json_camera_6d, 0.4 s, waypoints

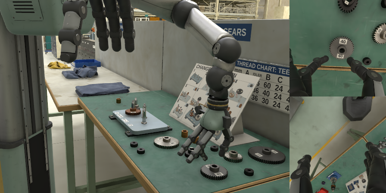R -67 -73 395, -2 97 25, 28 -24 93, 126, tips 0 -75 145, 23 74 147, 0 74 147, -23 74 147. L 209 174 852, -1 97 26, 92 -9 38, 43, tips 0 31 145, 23 -102 129, 0 -30 147, -23 -101 130. Base. Camera 450, 2 -97 -25
{"right": {"position": [-0.067, -0.073, 0.395], "rotation": [-0.959, -0.089, 0.269, 0.282, -0.236, 0.930], "gripper": 0.126, "thumb": [0.000, -0.075, 0.145], "index": [0.023, 0.074, 0.147], "middle": [0.000, 0.074, 0.147], "ring": [-0.023, 0.074, 0.147]}, "left": {"position": [0.209, 0.174, 0.852], "rotation": [-0.395, -0.241, 0.887, 0.919, -0.091, 0.384], "gripper": 0.043, "thumb": [0.000, 0.031, 0.145], "index": [0.023, -0.102, 0.129], "middle": [0.000, -0.030, 0.147], "ring": [-0.023, -0.101, 0.130]}, "base": [0.000, 0.000, 0.000]}

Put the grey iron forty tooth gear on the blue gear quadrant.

{"right": {"position": [-0.067, -0.073, 0.395], "rotation": [-0.959, -0.090, 0.268, 0.282, -0.235, 0.930], "gripper": 0.126, "thumb": [0.000, -0.075, 0.145], "index": [0.023, 0.074, 0.147], "middle": [0.000, 0.074, 0.147], "ring": [-0.023, 0.074, 0.147]}, "left": {"position": [0.217, 0.193, 0.868], "rotation": [-0.395, -0.236, 0.888, 0.919, -0.091, 0.384], "gripper": 0.043, "thumb": [0.000, 0.031, 0.145], "index": [0.023, -0.102, 0.129], "middle": [0.000, -0.030, 0.147], "ring": [-0.023, -0.103, 0.129]}, "base": [0.000, 0.000, 0.000]}
